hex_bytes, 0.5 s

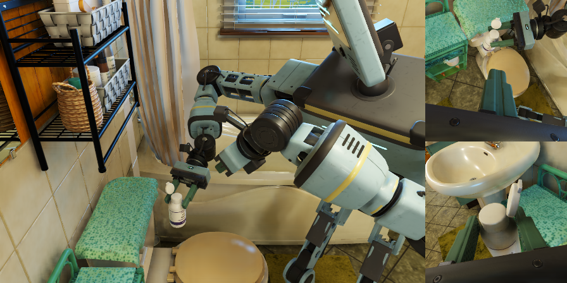R -108 624 746, -39 35 -86, -91 0 41, 46. L 18 416 615, -43 75 50, 67 -10 73, 0. Camera 1549, 0 50 87, 100 1 0

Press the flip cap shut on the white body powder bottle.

A32308911BCC7BE689ABE8066D3BF39086F780FFF6
